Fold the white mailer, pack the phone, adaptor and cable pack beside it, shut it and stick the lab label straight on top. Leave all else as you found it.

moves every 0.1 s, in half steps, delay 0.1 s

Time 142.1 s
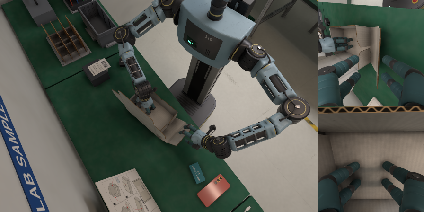C566 R486772367500600500574500433040t518472631i519529631m481529631r481472631e459710438 L538744319450574545555567450041t519528631i519471632m481472631r481528631e632681326

Ri500500501
hold
Rr500499501
hold
L507496496t500494500i500506500m500505500r500494500
Rt501499501 L525494484
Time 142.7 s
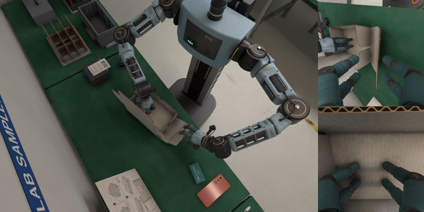C566 R486772367500600500574500433040t518472631i519528631m481528631r481472631e459710438 L538744319450574545555567450041t519528631i519471632m481472631r481528631e631681326

Rm500500501 L541496482t500494500i500506500m500505500r500494500
L553506490t500496500i500505500m500505500r500495500
R499516504500500500500 L558516501502500502500t500493498i500510497m500510497r500490497
R499516504 L558522509t500499500i500503500m500503500r500498500
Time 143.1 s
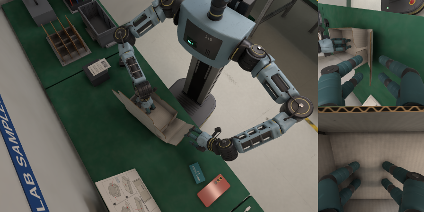C566 R486772367500600500574500433040t519472631i519528631m481528631r481472631e459710438 L545744317450574544555567450027t519521631i519478631m481478631r481521631e636682328

Rr500499500 L540538515
L512562524
Rm500500499 L479572535
L455566547500502500500i500499500e462506478
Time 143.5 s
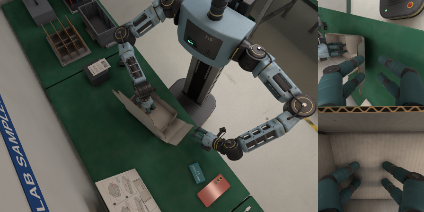C566 R486772367500600500574500433040t519472631i519528631m481528631r481472631e459710438 L551751319449573545555568451023t519520631i519480631m481480631r481519631e641684331

Rt500498500 L443536554e460500478
L437494557500500502500e469492482
L435466558500498500500
Ri500501500 L434454560498498498500
